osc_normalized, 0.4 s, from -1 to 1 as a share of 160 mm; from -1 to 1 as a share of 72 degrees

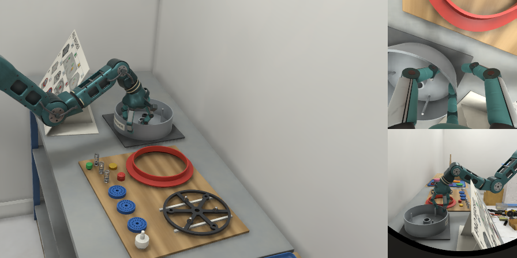R 614 152 69, 2 2 -100, -100 9 -2, 46, tips 0 -31 153, 26 15 152, -28 16 153. Base. Camera 108 -1301 945, 40 78 -49, 91 -39 13

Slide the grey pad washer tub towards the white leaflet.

[-0.071, -0.083, -0.001, 0.000, 0.000, 0.000, 0.58, 0.000, 0.001, -0.006, 0.000, 0.000, 0.000, 0.012, -0.006, -0.001, 0.000, 0.000, 0.000]
